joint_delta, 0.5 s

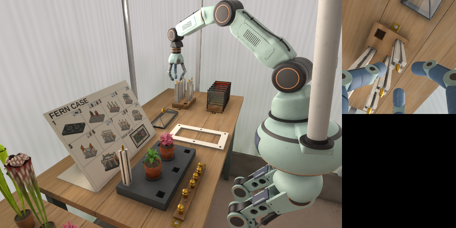R joints 24 39 65 4 68 -24, 555 -246 195, 0 0 -100, 100 -1 0, 40, tips 0 -28 146, 24 14 146, -24 14 146. Torso joints 250. Base. Camera 99 879 504, 37 -83 -42, -92 -40 -2

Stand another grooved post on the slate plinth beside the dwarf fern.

R496519519496464508501t500500500i500500500m500500500 B500500500
